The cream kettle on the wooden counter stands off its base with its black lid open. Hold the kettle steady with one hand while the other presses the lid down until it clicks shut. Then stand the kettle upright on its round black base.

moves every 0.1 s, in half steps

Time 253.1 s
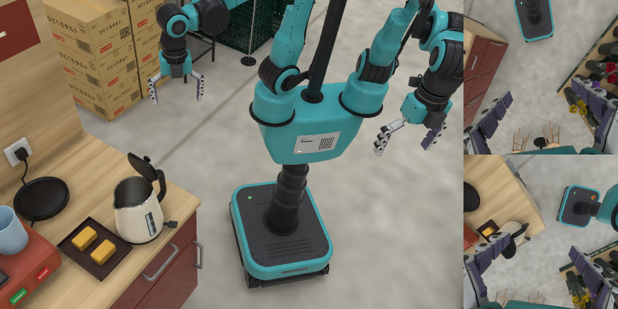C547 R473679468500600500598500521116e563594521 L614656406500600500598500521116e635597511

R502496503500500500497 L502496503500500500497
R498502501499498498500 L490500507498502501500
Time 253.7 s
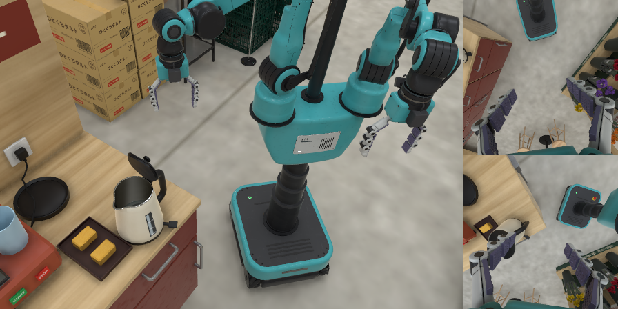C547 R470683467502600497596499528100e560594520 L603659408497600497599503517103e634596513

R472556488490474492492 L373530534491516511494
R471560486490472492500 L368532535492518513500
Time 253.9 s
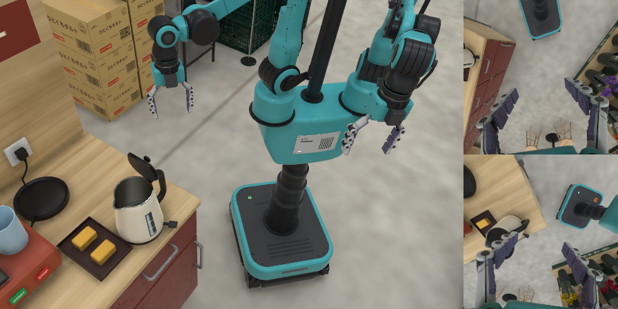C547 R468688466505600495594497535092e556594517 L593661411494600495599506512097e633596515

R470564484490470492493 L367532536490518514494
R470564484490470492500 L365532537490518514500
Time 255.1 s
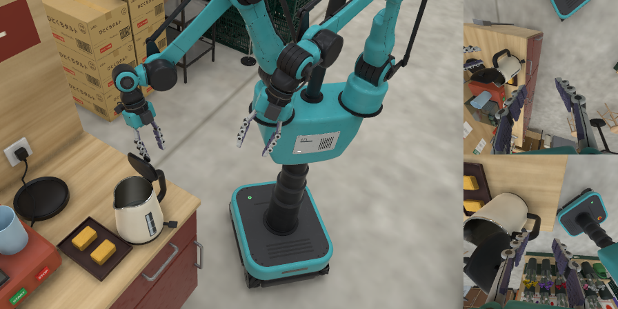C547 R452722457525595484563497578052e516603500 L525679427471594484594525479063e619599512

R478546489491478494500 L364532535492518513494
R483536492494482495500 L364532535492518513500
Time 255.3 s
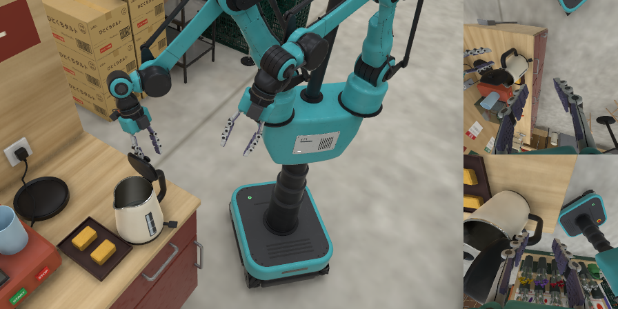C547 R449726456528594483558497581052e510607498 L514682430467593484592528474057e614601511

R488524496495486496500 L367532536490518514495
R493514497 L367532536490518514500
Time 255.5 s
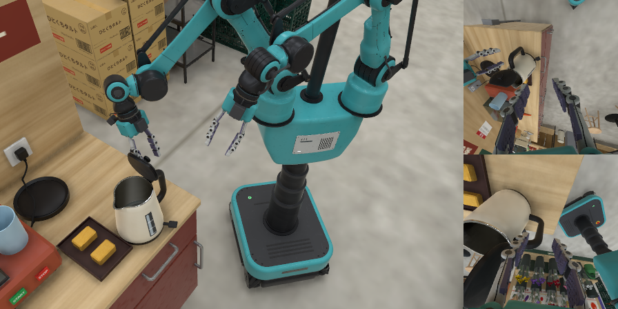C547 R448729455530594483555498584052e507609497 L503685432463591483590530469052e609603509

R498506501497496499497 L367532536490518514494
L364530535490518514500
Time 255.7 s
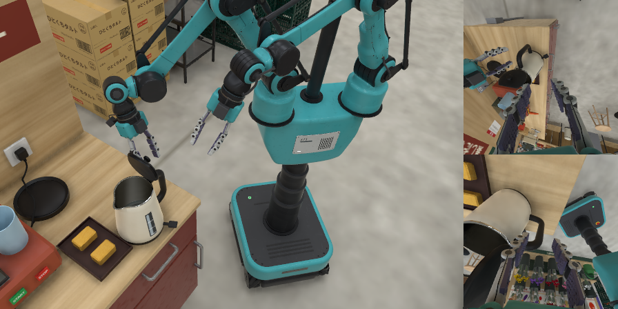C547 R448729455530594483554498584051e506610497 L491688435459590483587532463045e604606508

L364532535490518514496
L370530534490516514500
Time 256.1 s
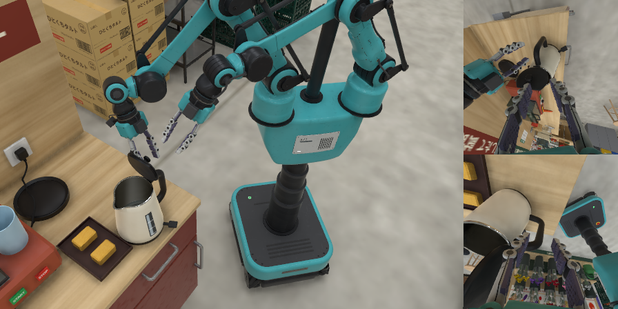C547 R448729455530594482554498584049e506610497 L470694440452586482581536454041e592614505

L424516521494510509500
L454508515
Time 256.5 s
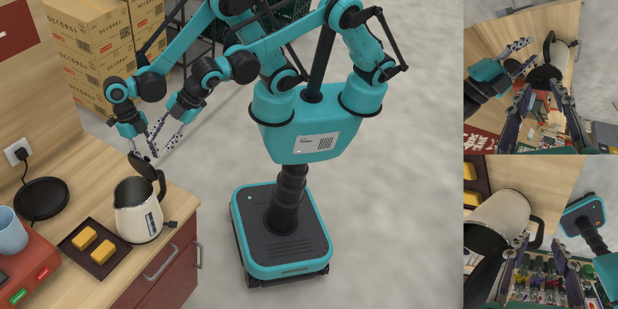C547 R448729455530594482554498584049e506610497 L462695442449584483578537450041e586619505

hold
hold
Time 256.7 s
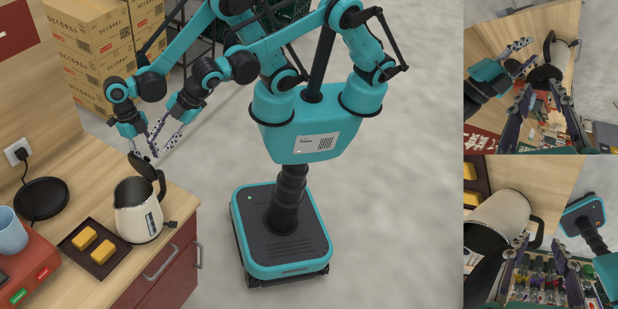C547 R448729455530594482554498584049e506610497 L462696442448584483578537450038e586619504

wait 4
R502494503 L502494503
R503492505 L503494505
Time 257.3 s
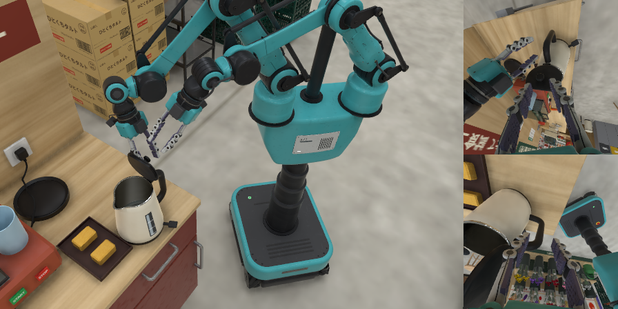C547 R448729455530594482554498584049e506610497 L462695442448584483578538450038e586619504

hold
L503494505
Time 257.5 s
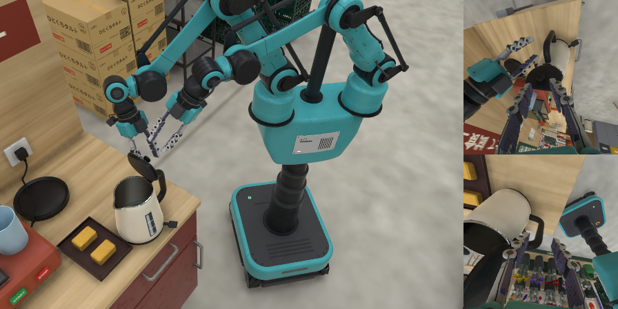C547 R448729455530594482554498584049e506609497 L462695442448584483578538450038e586618505

hold
R501496502
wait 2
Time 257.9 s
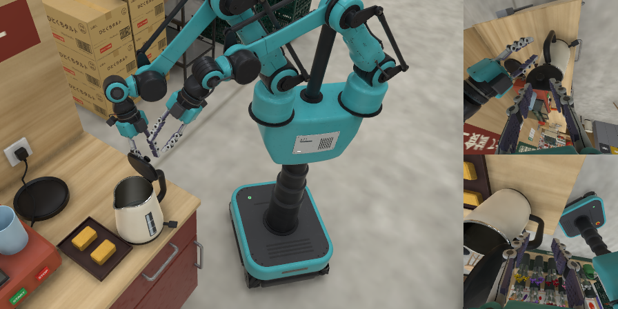C547 R448729455530594482554498584049e506609497 L462695442448584483578537450038e586618505

R507514500 L498506504
R515536497 L491516504
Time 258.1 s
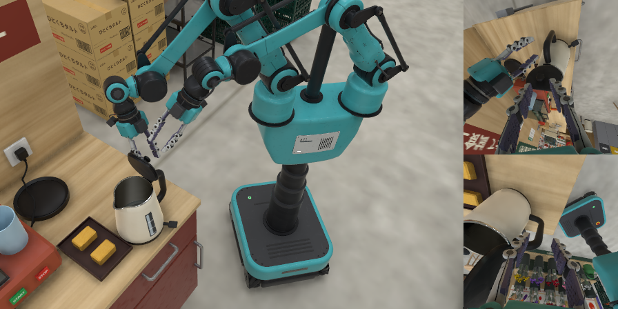C547 R449730455530594482554498584049e506610497 L462696442448584483578538450038e586618505

R523564491 L482528502
R530584487 L477534499
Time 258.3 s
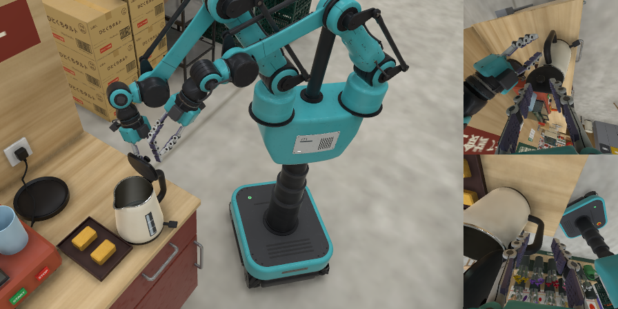C547 R451736454530594482554499584049e504611496 L460698442448584483578538450038e585620504

R535592483 L476536497
R536592482 L478536496
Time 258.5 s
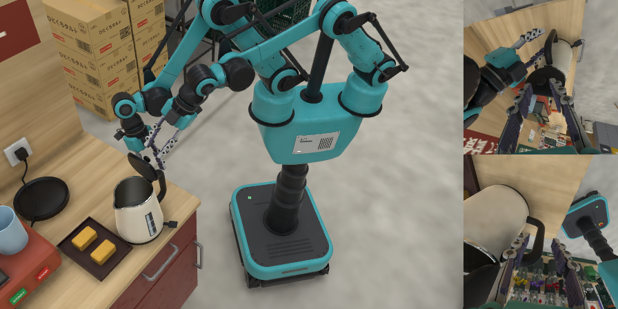C547 R453744452530594482554498584049e501615493 L458702442449584483578537450038e583622503

R535582483 L479534495
R530568487 L478532493
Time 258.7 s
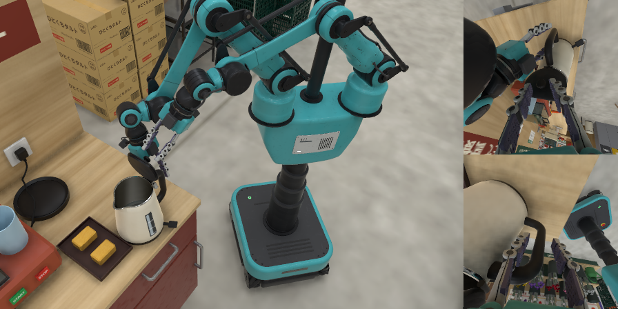C547 R456751451530594482554499584049e497618490 L456705441448584483578537450038e581625502

R526552489 L479528495
R523540491 L482524495
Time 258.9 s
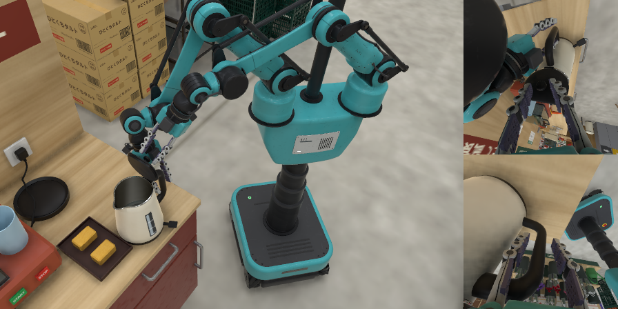C547 R458756450530594482554499584049e495621488 L454707440449584483578537450038e579627501

R517524493 L491516497
L497506499
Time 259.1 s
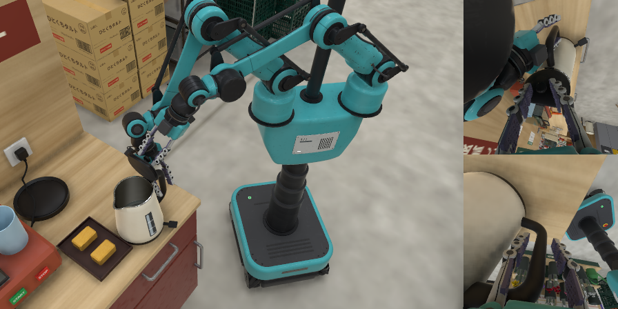C547 R459758449530594482554499584049e494623487 L453709440449584483578537450038e578629501

hold
R504498502500500500460
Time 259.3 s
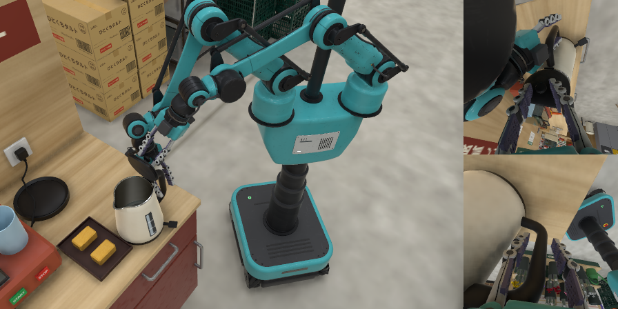C547 R460758449530594482554498584049e494623487 L453709440448584483578538450038e577630501

R502498503500500500460
R501496502500500500460
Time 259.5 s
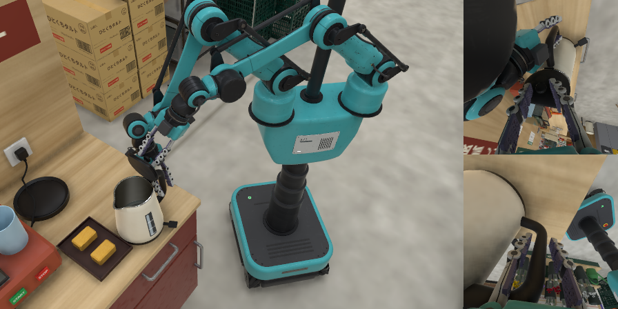C547 R460758449530594482554498584029e494623486 L453709440448584483578538450038e577630501

R501496502500500500460
hold
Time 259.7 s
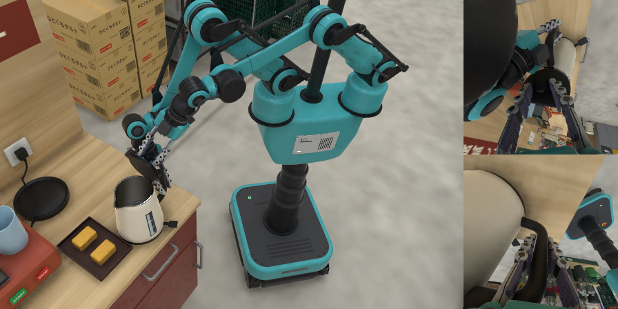C547 R460758449531594484554497584022e494623486 L453709440448584483578537450038e577630501

hold
hold
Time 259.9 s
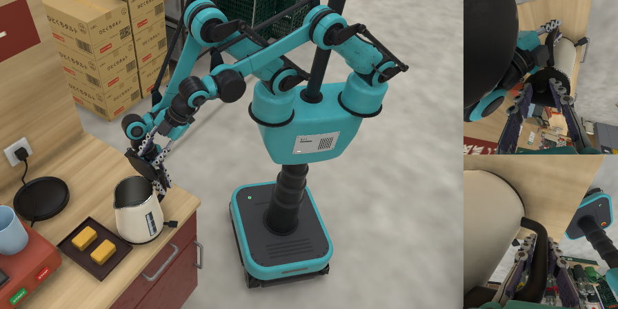C547 R460758449531594484554496584022e494624486 L453709440448584483578537450038e577630501

hold
L501496502500500500496
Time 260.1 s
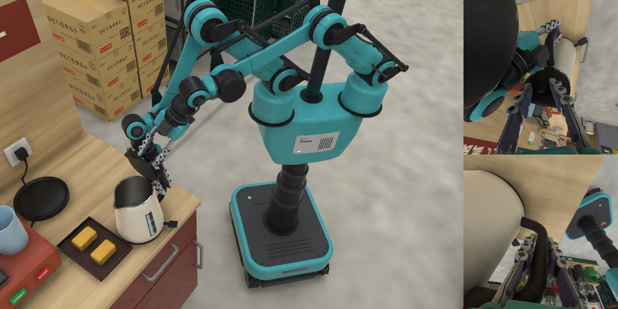C547 R460758449531594484554496584022e494624486 L453709440448584483578537450038e577630501

L500494500500500500478
hold
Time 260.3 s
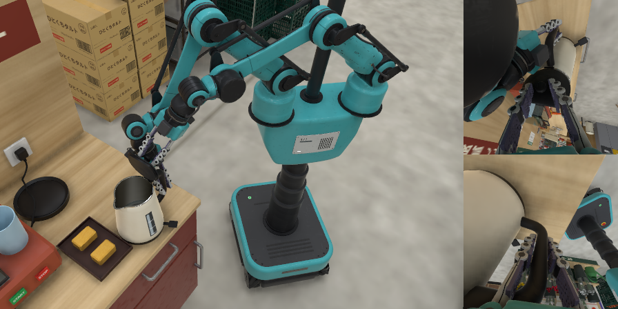C547 R460758449531594484554496584022e494624486 L453709440449584483578537450027e577630500

hold
hold
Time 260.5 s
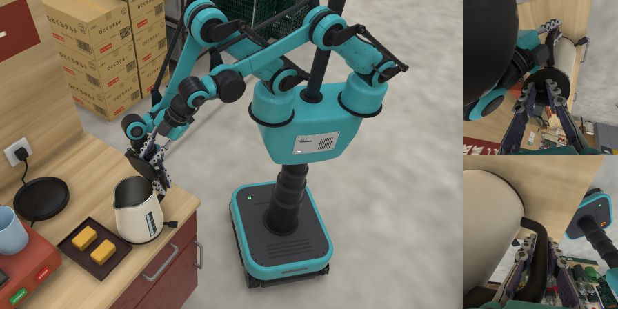C547 R460758449531594484554496584022e494624486 L453709439449584483578538450023e577630500

L500496500
L491496487492502498500
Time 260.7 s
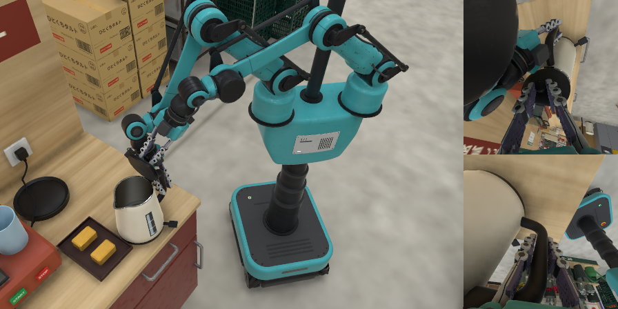C547 R460758449531594484554496584022e494624486 L453709439449584483578537450023e577630500

L480496470483506497490
L471504454476514497500
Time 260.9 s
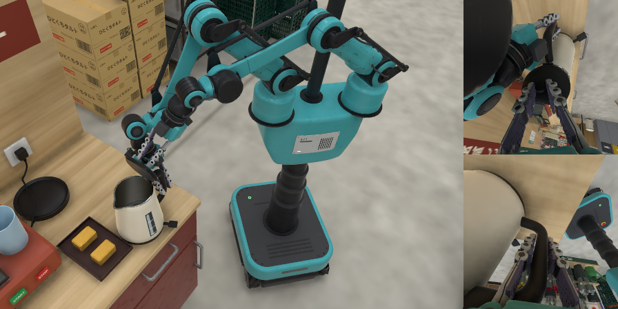C547 R460758449531594484554496584022e494624486 L451709436449584480578534447023e576632500

L465512446472520498500
L466520448470526499500
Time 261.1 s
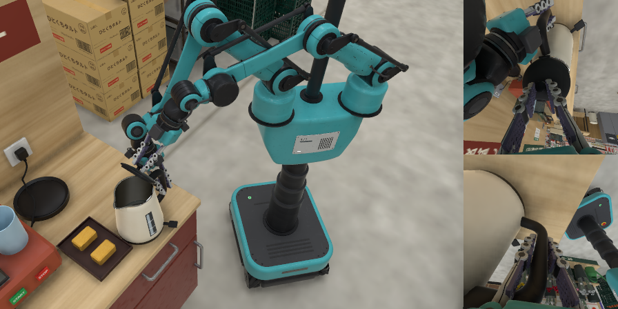C547 R460758449531594484554496584022e494624486 L448710432448582477574529440022e574636498

L473526453470532499500
L478532461473536499500
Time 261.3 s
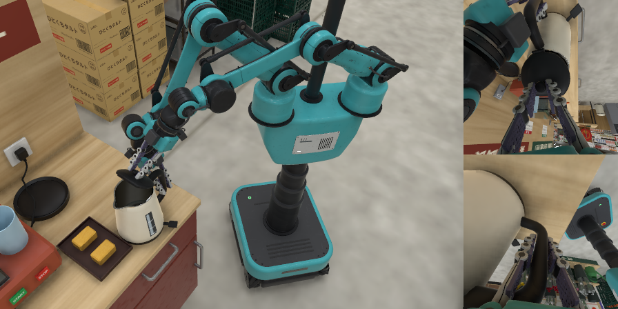C547 R460758449531594484554496584022e494624486 L445713428446580475569524431022e572640496

L483534468476538500500
L486538473477536499500
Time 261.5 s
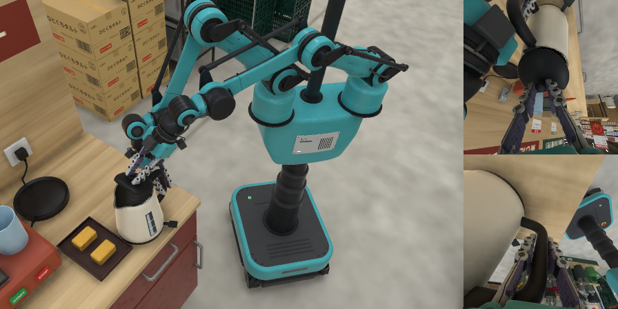C547 R460758449531594484554496584022e494623486 L444716425443579476561520423022e571644495

L490536478480532499500
L493532486483522497500
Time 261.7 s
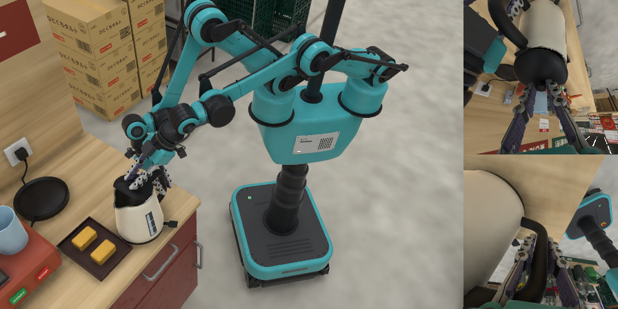C547 R460758449531594484554496584022e494623486 L443719423441577477554516417022e570647493

L496526491489514498500
L497522492491506497500
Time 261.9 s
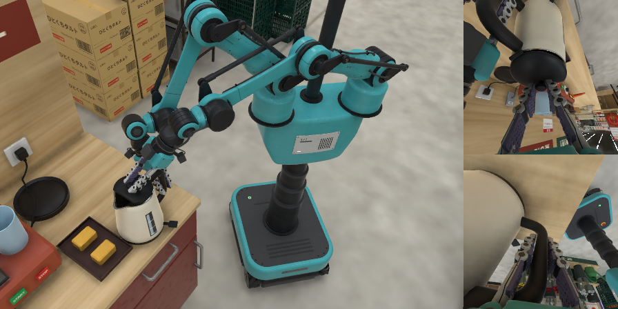C547 R460758449531594484554496584022e494623486 L442721422441577477551514415022e570650492

L498520494
hold
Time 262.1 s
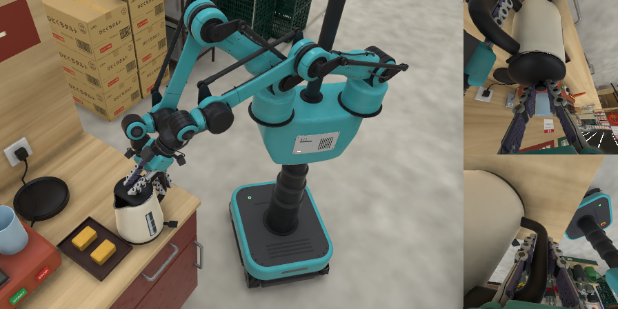C547 R460758449531594485554496584022e494624486 L442723422441577476550512414022e569651491

hold
L501502502497500499500
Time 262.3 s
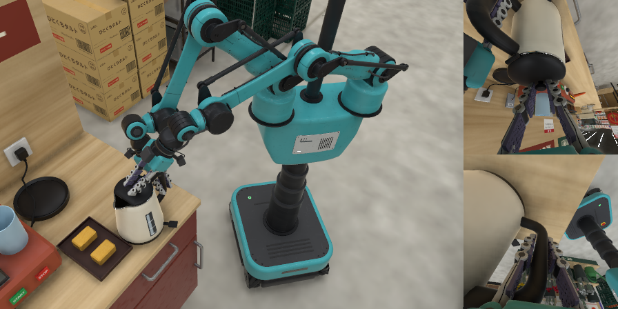C547 R460758449531594485554496584022e494624486 L442723422441577476550512414022e569652491

hold
hold
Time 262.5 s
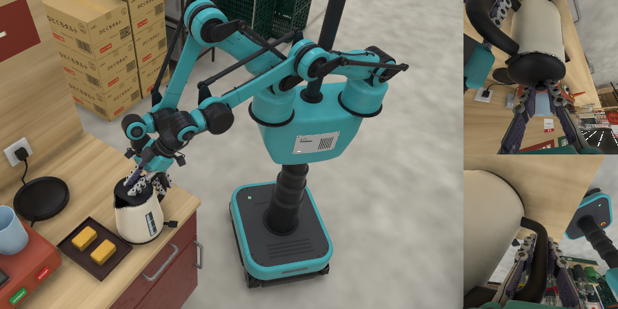C547 R460758449531594485554496584022e494624486 L442723422440577476550512414022e569652491

hold
L501496502500500500500
hold
hold
hold
L502496503
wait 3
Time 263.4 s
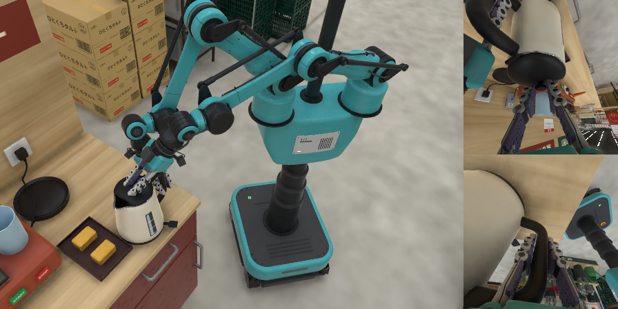C547 R460758449531594485554496584022e494624486 L442723422440577476550512414022e569651492

L502496503500500500515
hold
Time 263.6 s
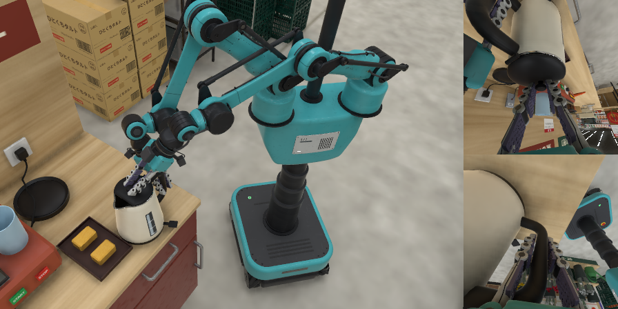C547 R460758449531594485554496584022e494624486 L442723422440577476550512414022e569651492

hold
hold
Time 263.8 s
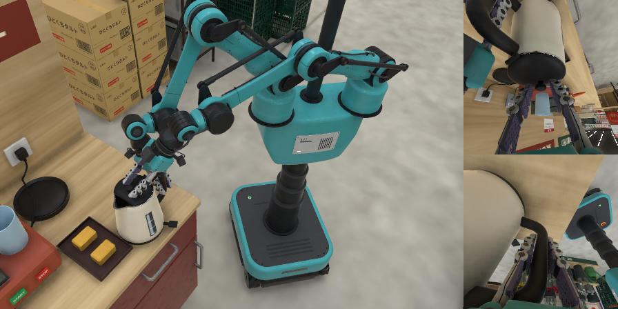C547 R460758449531594484554496584022e494624486 L442723422441577476550512414037e569651492

L504492502
L511476505499500498500
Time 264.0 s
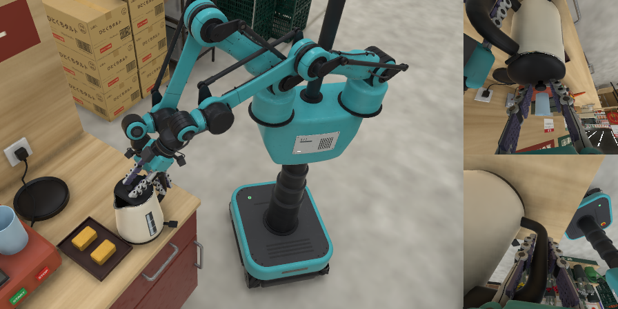C547 R460758449531594484554496584022e494623486 L442723422441577476550512414037e569651492

R499492503 L523456509499500498504
R499476503 L542428515
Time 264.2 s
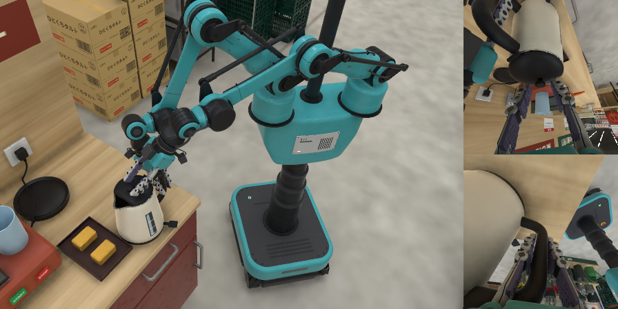C547 R460758449531594485554496584022e494623486 L443720422441577476550511414041e570649492

R495458503 L560408520
R487432506 L582402524
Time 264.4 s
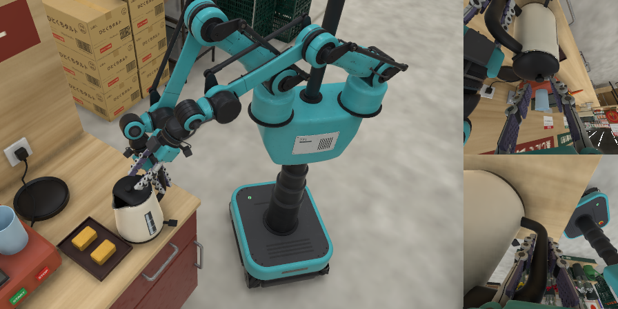C547 R459756449533593487554493584022e494623486 L448712423441577475550511414041e574641494

R477418506490502507500 L599408524
R462410512488508508500 L609422524
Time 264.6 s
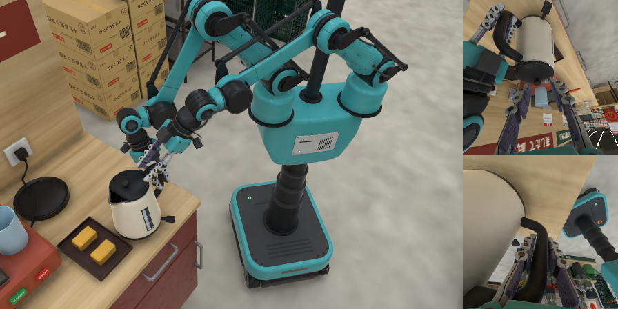C547 R457750449532594486554494584022e497619488 L456705425441577475550511414041e580630496

R447424515491516508500 L605438522
R428444518492524506500 L587456518
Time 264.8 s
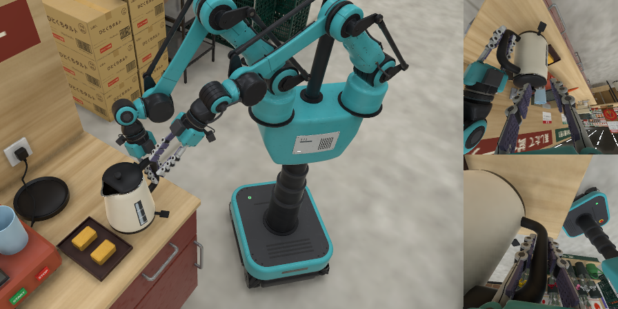C547 R453744450531594484558495581022e499616491 L465700427441577475550511414041e586622499

R412466520492530506500 L564470512
R398480521492534506500 L536484509
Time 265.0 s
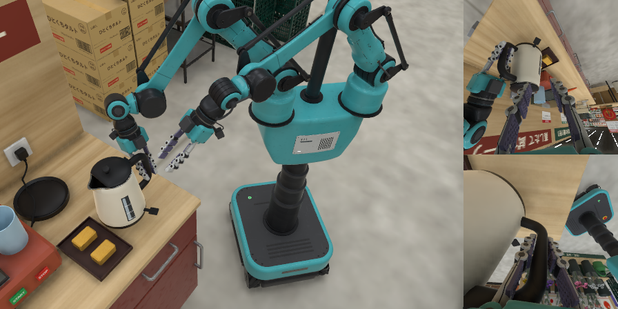C547 R445742452530594481565494576022e498617493 L470698427441577475550511414041e591617501

R391486524493536507500 L516490506
R389488526494536509500 L508494504
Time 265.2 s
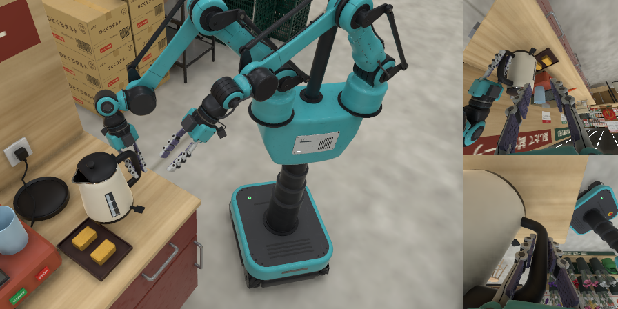C547 R436742453528593479572494569022e495619494 L471698428441577476550511414041e592616501

R389488526494534509500
R389488526494534509500
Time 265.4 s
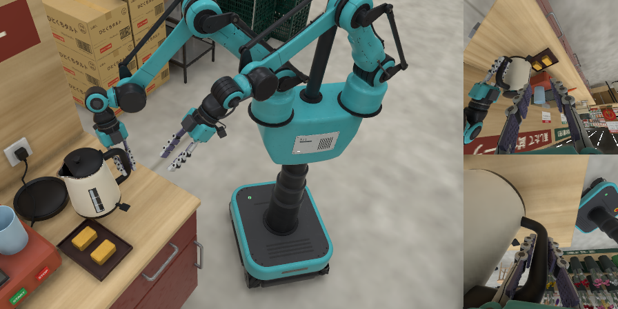C547 R427742455526594476579493561022e491622496 L471698428441577476550511414041e592616501

R389488526495534511500
R387488527494536512500
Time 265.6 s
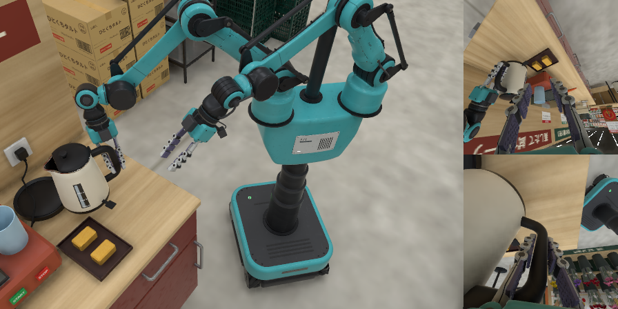C547 R417742457524594474584493553022e487626497 L471698428441577476550511414041e592616501

R389490526494536512500
R396494525495534511500
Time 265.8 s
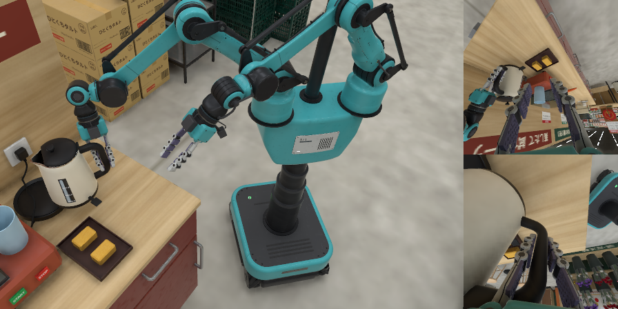C547 R408742459521594471590494544022e484629498 L471698428441577476550511414041e592616501

R407502523495530511500
R423514519496524512500
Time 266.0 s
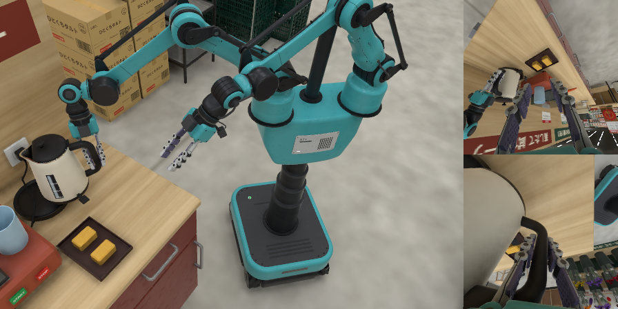C547 R400743461519594470593493536022e481634500 L471698428441577476550511414041e592616501

R438520516496518512500
R456520511496512512500
